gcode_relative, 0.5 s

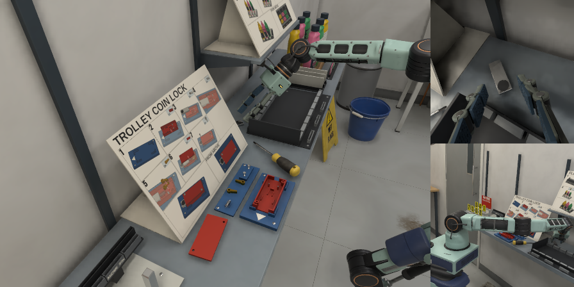R 601 -451 49, 64 25 -73, 35 -94 -1, 55. Camera 585 472 615, 11 -78 -61, -99 -12 -3

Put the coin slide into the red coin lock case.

G91 G1 X3.4 Y0.8 Z-3.2 A-0.5 B0.6 C-0.1 S55.1
